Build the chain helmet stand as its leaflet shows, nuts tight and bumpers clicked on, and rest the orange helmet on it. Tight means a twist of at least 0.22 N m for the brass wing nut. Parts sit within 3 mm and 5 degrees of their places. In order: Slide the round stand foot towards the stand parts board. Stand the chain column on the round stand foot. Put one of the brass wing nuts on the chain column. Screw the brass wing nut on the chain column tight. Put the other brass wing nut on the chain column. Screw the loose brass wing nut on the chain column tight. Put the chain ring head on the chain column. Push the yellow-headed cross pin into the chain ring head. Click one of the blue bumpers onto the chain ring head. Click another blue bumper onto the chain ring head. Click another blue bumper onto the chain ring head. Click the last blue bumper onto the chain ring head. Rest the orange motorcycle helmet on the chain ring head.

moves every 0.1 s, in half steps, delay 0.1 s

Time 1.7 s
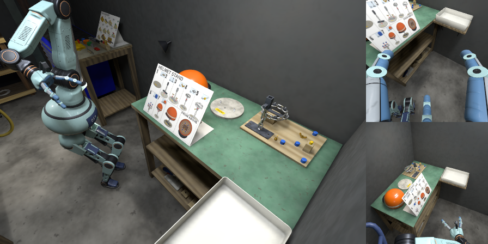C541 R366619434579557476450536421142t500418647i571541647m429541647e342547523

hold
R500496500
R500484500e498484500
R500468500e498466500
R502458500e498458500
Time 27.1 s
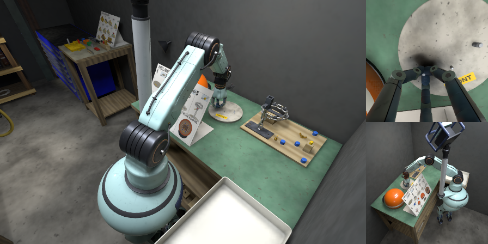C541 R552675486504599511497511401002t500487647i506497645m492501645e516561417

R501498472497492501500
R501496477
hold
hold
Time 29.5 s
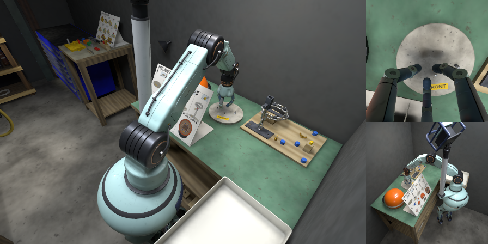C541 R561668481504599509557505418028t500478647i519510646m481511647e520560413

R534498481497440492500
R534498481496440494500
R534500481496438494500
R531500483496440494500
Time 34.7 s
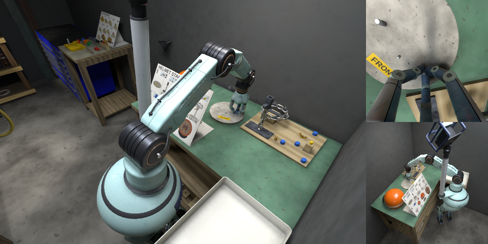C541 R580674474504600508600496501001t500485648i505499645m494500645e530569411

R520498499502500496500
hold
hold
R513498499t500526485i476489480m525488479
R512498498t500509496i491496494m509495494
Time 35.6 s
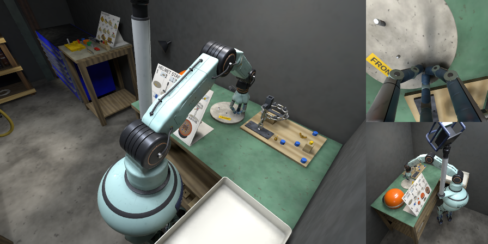C541 R580674474506599509600494501008t500481648i508501645m492502645e529568410

R492490499t500474498i526518501m474517501
R495480496i525517501m475517501
R498466488500504500500t500488500i517511501
R499452480499510502500i508506500
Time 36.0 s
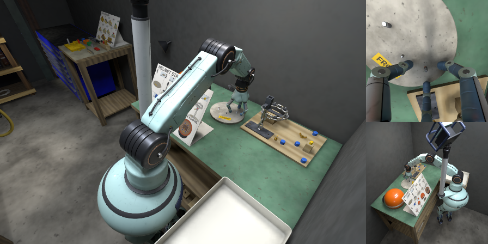C541 R579670473506599509600494500065t500457646i534519646m466519647e528564409

R501432470499514502500
R501420461499518502500
R505410452498524504500
R507406447496528505500
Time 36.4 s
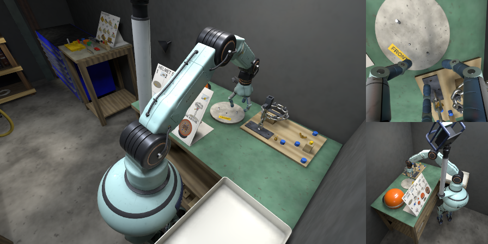C541 R579653464506600508599496486070t500457647i537521646m463521647e525552401

R513404443496530505500m499500500
R520404441496532505500
R528406442496536505500
R536408444496538505500
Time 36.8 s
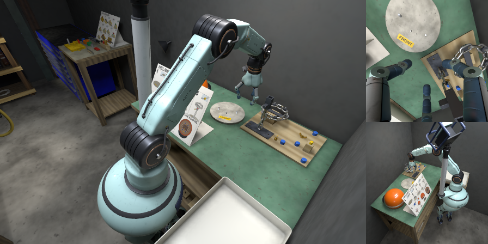C541 R584632452504600504593498462070t500457647i537522646m463521647e522542391

R547416450496538505500
R557422452497540503500
R561438458497538503500
R555458466497534503500
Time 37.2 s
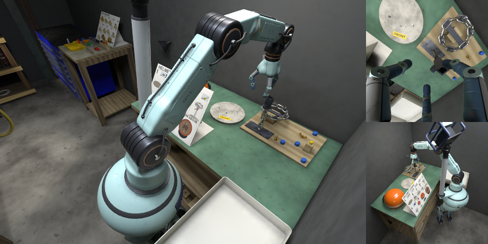C541 R595615441502600502578500437070t500457647i537522646m463521647e526543387

R547480476497526503500
R537494483498520504500
R525506491499512502500
R513514495498506499500
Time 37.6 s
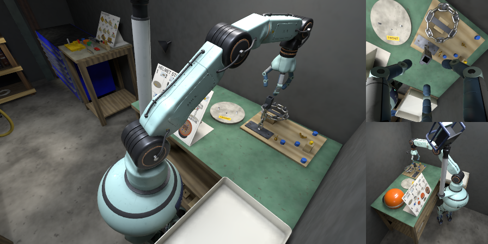C541 R604612437500600501567501425070t500457647i537522646m463521647e532549388

R505514498
R502510501
R500506500
hold
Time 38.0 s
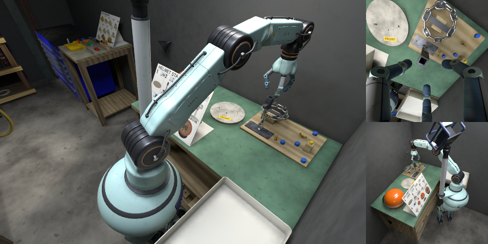C541 R604615437500600500566500425070t500457647i537522646m463521647e533550388

hold
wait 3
R500502500
hold
hold
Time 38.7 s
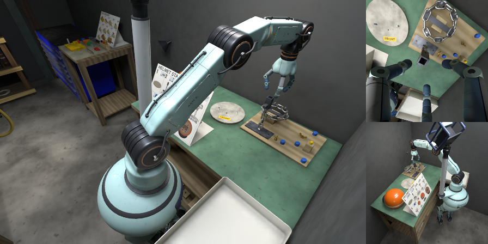C541 R604615437500600500566500425070t500457647i537522646m463521647e533550388

hold
R500508500t500503500i497498500m503499500
R502518501t500507499i492496499m508496499
R504528502503500499500t500503500i497498500m503499500
R502534501t500499500i501501500m499501500
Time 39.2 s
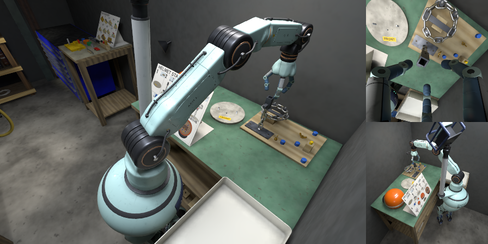C541 R605618437500600500566500425061t500461646i533519646m467519646e533550388

R502532501
R500530500
R500528500
R501526498
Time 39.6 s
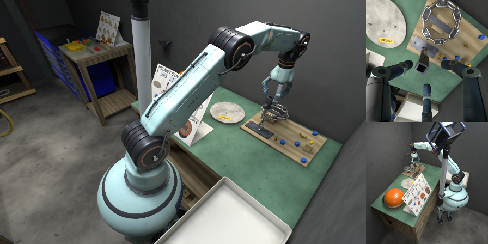C541 R605625437500600501566500425066t500459647i535521646m465521646e534551388

R501520498
R500514500
hold
hold
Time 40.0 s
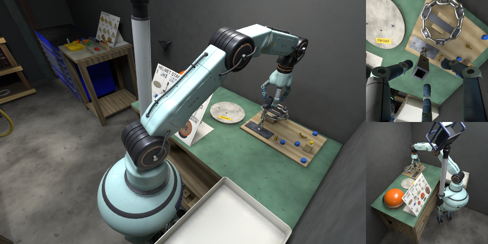C541 R605629437501600501566500425066t500459647i535521646m465521646e534552388

R500500500
hold
Rt500505500i496498500m504498500
hold
Rt500505500i496497500m504497500
Rt500505500i496497500m504497500
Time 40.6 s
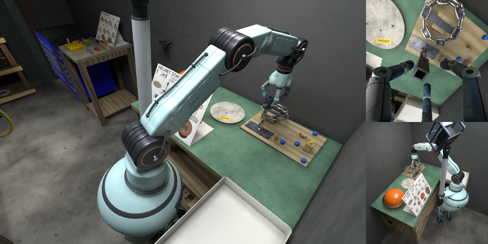C541 R605629437501600501566500425059t500463647i532519646m468519646e534552388

Rt500505500m504497500
Rt500505500i496498500m504498500
Rt500500499i496498500m504498500
Rt500499499m504498500
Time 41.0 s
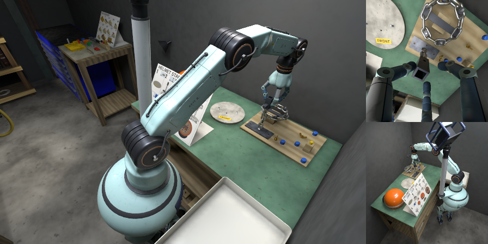C541 R605629437501600501566500425050t500467647i528516646m472516646e534552388

Ri497498500m504498500
Ri497498500m504498500
Rt500499500i497498500m504498500
Ri497498500m504498500
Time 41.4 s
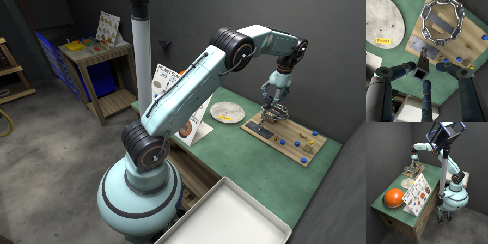C541 R605629437501600501566500425045t500465646i525514646m477514646e534552388

Ri497498500m504498500
Ri497498500m504498500
Ri497498500m504498500
Ri497498500m504497500
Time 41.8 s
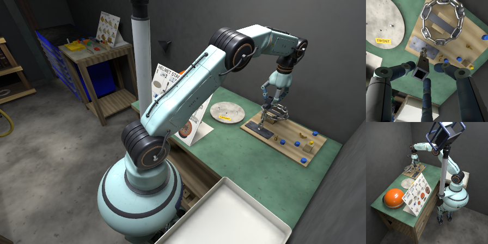C541 R605629437501600501566500425039t500464646i521512646m481511646e534552388

Ri497498500m504497500
Ri501501500m504497500
Rm504498500
Rm504498500
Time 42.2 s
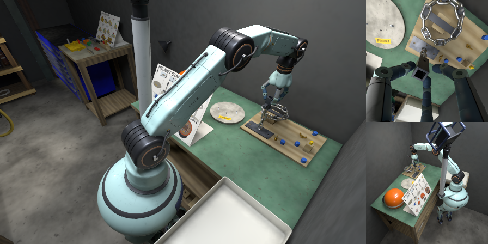C541 R605629437501600501566500425034t500464646i519511646m486508647e534552388

Rm504498500
Rm504498500
Rm504497500
Rm504497500
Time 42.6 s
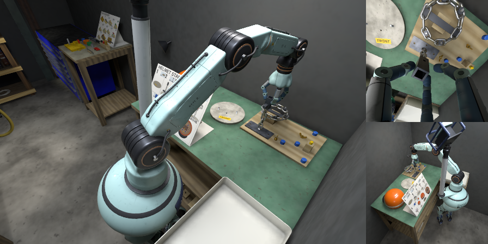C541 R605629437501600501566500425032t500464646i521512646m490506647e534552388

Rm505497499
Rt500508498i491495496m510494494
Rt500519494i478487488m522487483
Rt500529488i468482477m529482471
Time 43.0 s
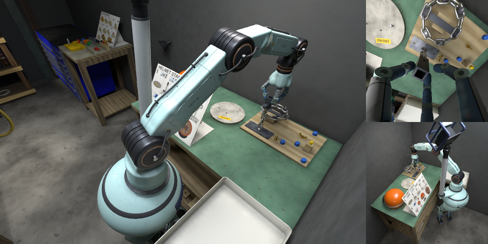C541 R605629437501600501566500425023t500466646i516510644m496504645e534552388

Rt500528487i475486481m524482474
Rt500529487i477487483m525480475
hold
hold
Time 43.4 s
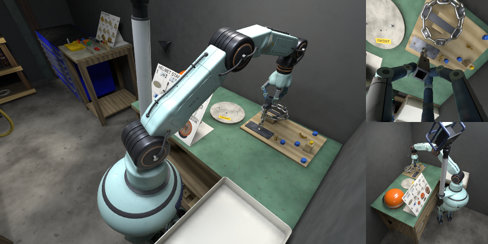C541 R605629437501600501566500425015t500469645i509505641m499505644e534552388

hold
R500498500
R500496500i477487482m524479474
R500492500
R500486500500498500500
R496478500500496500500
R493476501502492501500m523478475
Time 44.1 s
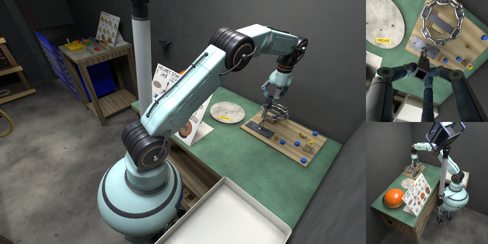C541 R605627437501600500567500426015t500469645i509505641m499505644e534551388

R491470501502488501500
R488468502500484500500
R484472502500480500500
R481478505502474501500
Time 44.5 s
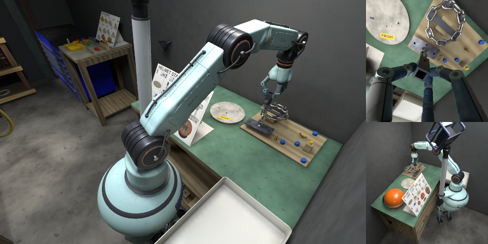C541 R602622437501600501575500434015t500469645i509505641m499505644e531548387

R480482507502470501500
R478484506500468500500m522477475
R476488505499464502500
R475490507499464502500
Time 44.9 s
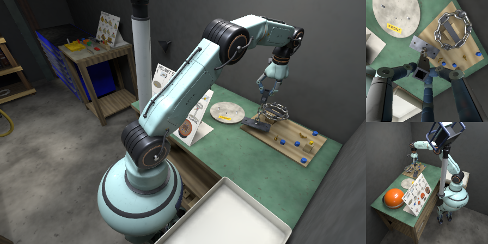C541 R598619439501600501589500455015t500469645i509505641m499504644e528545387

R474492506502464501500
R475492507502462501500
R475492509500460500500
R475494509499462502500t500529486m522476476
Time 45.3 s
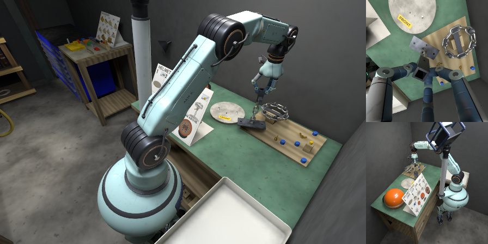C541 R592619441501600501599500483015t500469645i509505641m499504644e525542387

R476492510499464502500
R476492510500462500500
R476492510502462501500
R478492511501462503500
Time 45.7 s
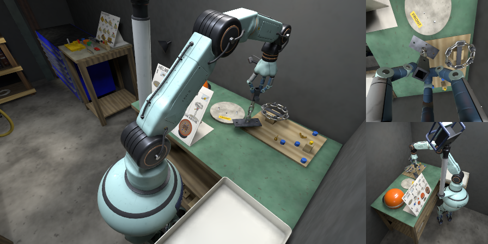C541 R587618443500600501599499512014t500469645i508505641m499504644e522540387

R478492511499462502500
R479492513500462500500
R479492513500462500500t500530485m521476476
R480492511499462502500
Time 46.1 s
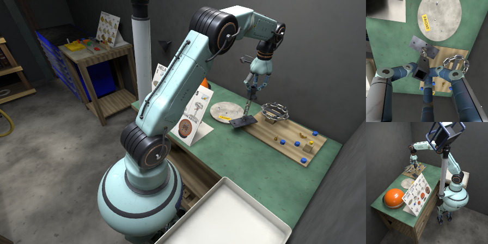C541 R582617445500600501591499541014t500469645i508505641m499504644e519538387

R479492513499462502500
R481492514502460501500
R483492515502462501500
R483492515500462500500
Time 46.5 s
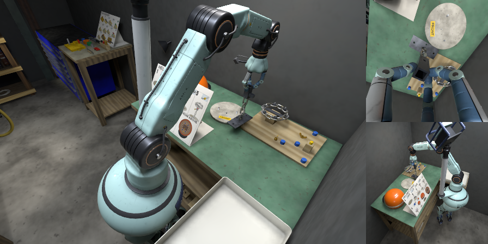C541 R578616448500600501575499566014t500469645i508505641m499504644e518537388

R482492517500462500500m520475477
R482492517499462502500
R483492515499462502500
R485492515500462500500
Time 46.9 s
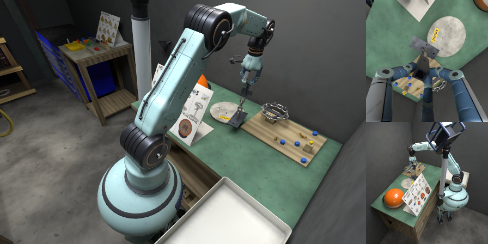C541 R575616452499600501553500585014t500469645i508505641m498504645e516537389

R484492517500462500500
R486492518500462500500
R486492518500462500500
R486492518500462500500
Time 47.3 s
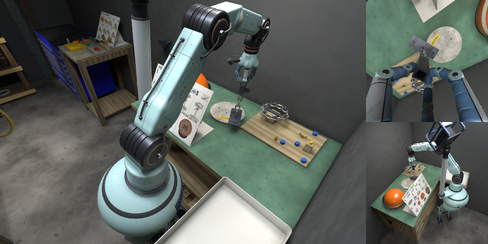C541 R571615456500600501525499597014t500469645i508505641m498504645e515537391

R486492518500462500500
R488492519499462502500m519475477
R489492521499462502500
R488494523500462500500
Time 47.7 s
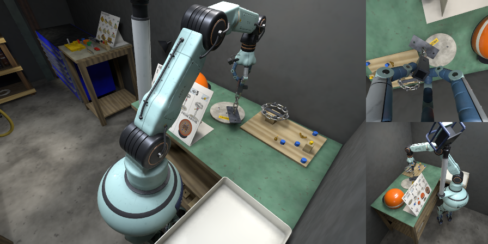C541 R569614461499600501496499600014t500469645i508505641m498504645e514539394

R489492521500462500500
R489492521500460500500
R491492522500462500500
R493492523501462498500
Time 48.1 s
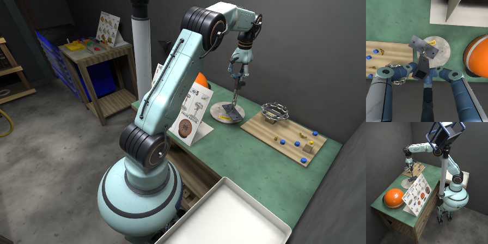C541 R566613466499600501466499594014t500469645i508505641m498504645e514540397

R493492523501462498500
R493492523498462499500t501530485m518475478
R493492523498462499500
R493494523500462500500
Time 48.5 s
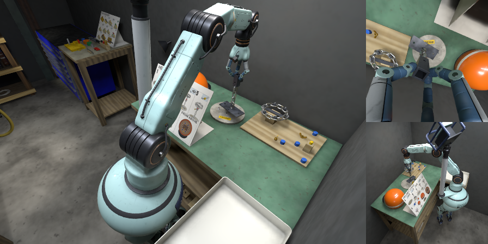C541 R565613471500600500440500580014t500469645i508505641m498504645e514543400

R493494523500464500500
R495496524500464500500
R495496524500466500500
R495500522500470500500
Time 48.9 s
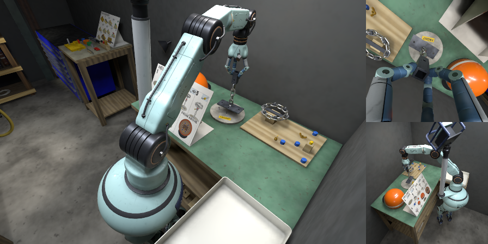C541 R563613476499600500421499561014t500469645i507505641m498504645e514546404

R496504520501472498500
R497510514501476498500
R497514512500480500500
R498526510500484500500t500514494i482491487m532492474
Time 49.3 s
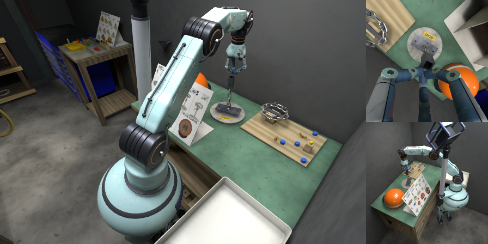C541 R562615480500600501411499545003t500483640i502500637m496492642e515549407

R499526508500490500500m532492474
R498518504500496500500t500492507i508506509m500509505
R499506502500498500500t500493506i507504508
Rt500496505i505503506m499508503
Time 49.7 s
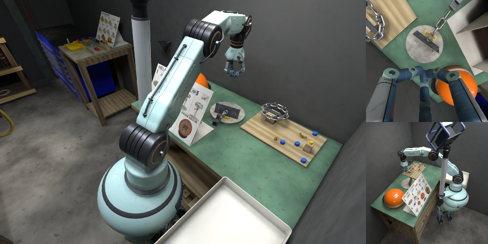C541 R562619481500600500408499540007t500479645i508506645m497497646e515550408

R500500500t500502501i499498501
Rt500505500i496497500
Rt500506500i495497500
Rt500505500i495497499
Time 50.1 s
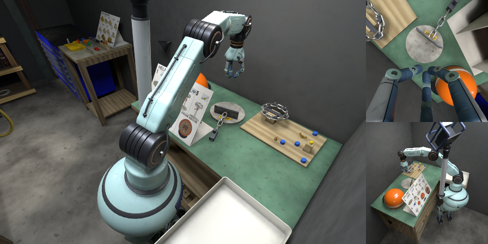C541 R562619481500600500408499540006t500482646i508505648m495501647e515550408

Rt500505500i495497499
Rt500505500
R501500498500502500500t500492500i512507498m486510499
R502502496500508500500t500479500i523513498m477515499
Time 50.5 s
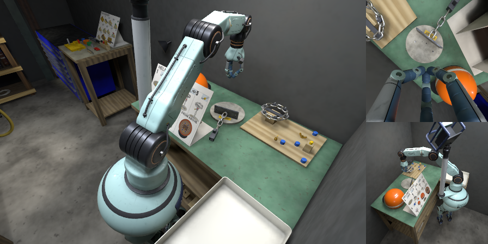C541 R562619481500600500409499541005t500486647i508505648m492503647e515550408

R503506493500516500500t500474500i530517499m469519499
R505512487500524500500t500478500m477514500
R507516479500536500500
R509520473500546500500
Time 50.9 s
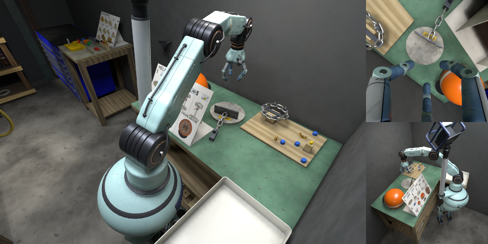C541 R563621478500600501418499557068t500458647i536521647m464521647e515549406

R510522470500554500500
R509524467501560498500
R508526464503562499500
R507526462502562501500
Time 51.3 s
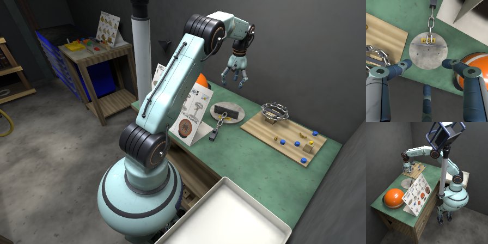C541 R566627471500600502451499587072t500456647i538522647m462522647e516545401

R505526461500564500500
R505526461500564500500
R503526460502564501500
R500524459502562501500
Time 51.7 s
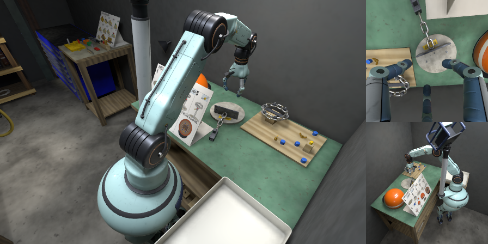C541 R567632462501600503497497600072t500456647i538522647m462522647e516541396

R498524458502562501500
R498524458502562501500
R496524457501562503500
R494524456501562503500
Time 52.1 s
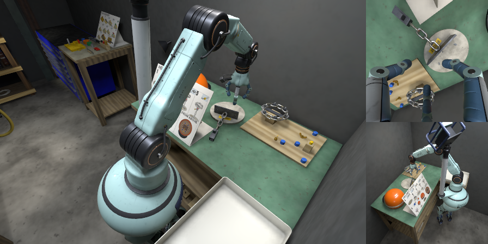C541 R567638453501600504544496590072t500456647i538522647m462522647e515538391

R492524456502564501500
R490522457502562501500
R489524454501564503500
R489522454501564503500
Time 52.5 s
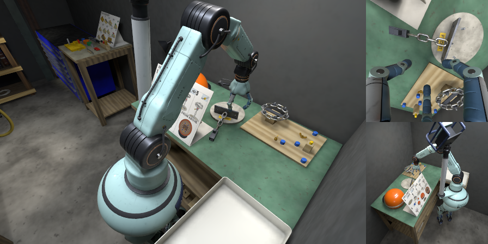C541 R565643443502600505581496558072t500456647i538522647m462522647e514534386

R486522455501562503500
R482522454501564503500
R480520453502562501500
R480520453502562501500
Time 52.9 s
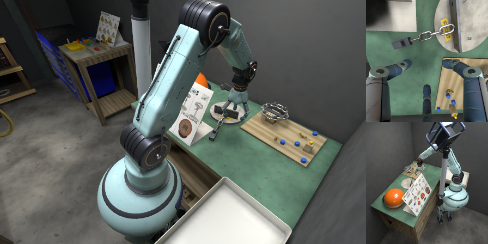C541 R562648433502600505599497513072t500456647i538522647m462522647e513531381

R479520457501560503500
R477522462501556503500
R473522467501550503500
R469524474502542501500
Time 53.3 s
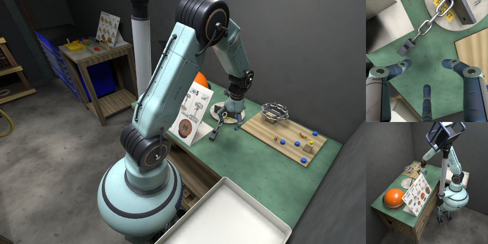C541 R556653424503600506595499470072t500456647i538522647m462522647e511529378

R467524484502532501500
R463526496501522503500
R462528504500514500500
R465526507500508500500
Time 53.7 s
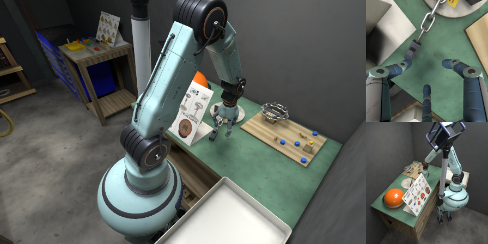C541 R549659422504600506588500452072t500456647i538522647m462522647e510529379

R468522509
R475520509
R481516509500500500500
R487510505
